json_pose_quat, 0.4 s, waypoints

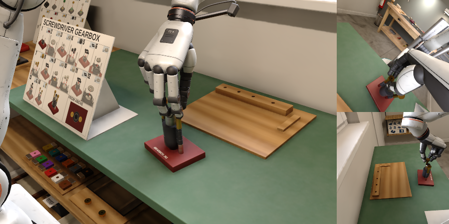R 511 -75 151, -2 0 -100, -96 -28 2, 19, tips 21 46 177, 34 86 178, 9 87 179, -15 61 79, -31 59 72. Base. Camera -20 -633 566, 58 65 -49, 71 -70 -8
{"arm": {"position": [0.511, -0.075, 0.151], "rotation": [0.006, 0.801, -0.599, -0.007], "gripper": 0.019, "thumb": [0.021, 0.046, 0.177], "index": [0.034, 0.086, 0.178], "middle": [0.009, 0.087, 0.179], "ring": [-0.015, 0.061, 0.079], "little": [-0.031, 0.059, 0.072]}, "base": [0.000, 0.000, 0.000]}

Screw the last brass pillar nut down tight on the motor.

{"arm": {"position": [0.512, -0.076, 0.150], "rotation": [0.007, 0.804, -0.594, -0.007], "gripper": 0.034, "thumb": [0.021, 0.039, 0.177], "index": [0.034, 0.093, 0.178], "middle": [0.009, 0.095, 0.178], "ring": [-0.015, 0.060, 0.085], "little": [-0.030, 0.056, 0.079]}, "base": [0.000, 0.000, 0.001]}
